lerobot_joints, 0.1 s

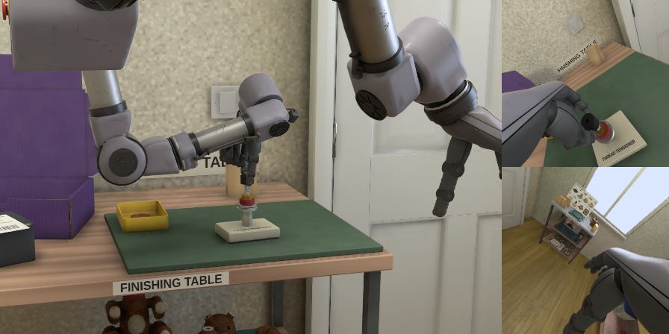R joints -45 118 120 16 -27 104, 487 -386 271, 0 0 -100, 100 0 0, 96, tips 15 -12 123, 26 105 124, 5 106 125, -16 106 122, -40 102 103. L joints 5 1 103 -39 -108 83, 390 388 151, -1 3 -100, 11 -99 -3, 14, tips 15 -26 125, 22 -67 126, 5 -44 74, -11 -40 66, -27 -38 59. Torso joints 787. Base. Camera -78 -1260 524, 27 94 -20, 96 -28 0
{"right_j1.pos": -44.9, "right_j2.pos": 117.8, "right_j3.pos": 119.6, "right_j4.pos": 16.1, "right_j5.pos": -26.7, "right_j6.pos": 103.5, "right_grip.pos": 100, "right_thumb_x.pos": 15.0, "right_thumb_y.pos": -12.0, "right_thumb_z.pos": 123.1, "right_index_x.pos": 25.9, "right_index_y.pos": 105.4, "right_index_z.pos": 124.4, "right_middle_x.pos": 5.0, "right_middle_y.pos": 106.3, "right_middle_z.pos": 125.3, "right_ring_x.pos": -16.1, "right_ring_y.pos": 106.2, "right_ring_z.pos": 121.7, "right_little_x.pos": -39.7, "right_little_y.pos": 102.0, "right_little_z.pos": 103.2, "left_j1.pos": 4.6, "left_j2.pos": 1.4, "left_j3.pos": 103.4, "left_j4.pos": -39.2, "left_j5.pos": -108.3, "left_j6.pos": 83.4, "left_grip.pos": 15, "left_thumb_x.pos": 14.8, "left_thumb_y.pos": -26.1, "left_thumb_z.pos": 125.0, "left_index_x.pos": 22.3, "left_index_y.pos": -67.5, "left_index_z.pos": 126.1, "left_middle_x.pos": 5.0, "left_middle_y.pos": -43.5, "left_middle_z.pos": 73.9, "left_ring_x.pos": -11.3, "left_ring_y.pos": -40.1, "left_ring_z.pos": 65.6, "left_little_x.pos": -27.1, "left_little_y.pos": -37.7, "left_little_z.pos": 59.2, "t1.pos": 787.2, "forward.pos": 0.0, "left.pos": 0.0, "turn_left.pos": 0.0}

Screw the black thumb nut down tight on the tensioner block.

{"right_j1.pos": -44.9, "right_j2.pos": 117.8, "right_j3.pos": 119.6, "right_j4.pos": 16.1, "right_j5.pos": -26.7, "right_j6.pos": 103.6, "right_grip.pos": 100, "right_thumb_x.pos": 15.0, "right_thumb_y.pos": -12.0, "right_thumb_z.pos": 123.1, "right_index_x.pos": 25.9, "right_index_y.pos": 105.4, "right_index_z.pos": 124.4, "right_middle_x.pos": 5.0, "right_middle_y.pos": 106.3, "right_middle_z.pos": 125.3, "right_ring_x.pos": -16.1, "right_ring_y.pos": 106.2, "right_ring_z.pos": 121.8, "right_little_x.pos": -39.7, "right_little_y.pos": 102.0, "right_little_z.pos": 103.2, "left_j1.pos": 0.6, "left_j2.pos": 2.2, "left_j3.pos": 108.1, "left_j4.pos": -37.0, "left_j5.pos": -101.5, "left_j6.pos": 73.7, "left_grip.pos": 0, "left_thumb_x.pos": 15.8, "left_thumb_y.pos": -32.1, "left_thumb_z.pos": 123.0, "left_index_x.pos": 22.3, "left_index_y.pos": -61.5, "left_index_z.pos": 124.1, "left_middle_x.pos": 5.0, "left_middle_y.pos": -43.4, "left_middle_z.pos": 73.9, "left_ring_x.pos": -11.5, "left_ring_y.pos": -39.9, "left_ring_z.pos": 65.5, "left_little_x.pos": -27.1, "left_little_y.pos": -37.6, "left_little_z.pos": 59.3, "t1.pos": 787.2, "forward.pos": 0.0, "left.pos": 0.1, "turn_left.pos": 0.0}
